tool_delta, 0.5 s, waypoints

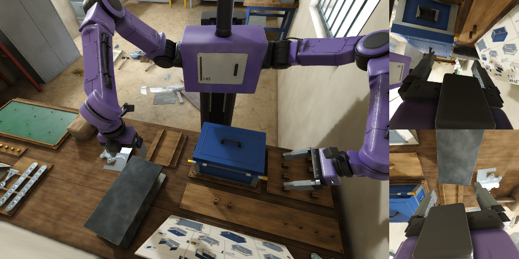R -244 522 320, 0 100 0, -99 0 10, 94. L 275 549 260, -74 64 20, -27 0 -96, 94. Base. Camera 765, -3 78 62, 100 4 0

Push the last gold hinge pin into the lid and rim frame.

done
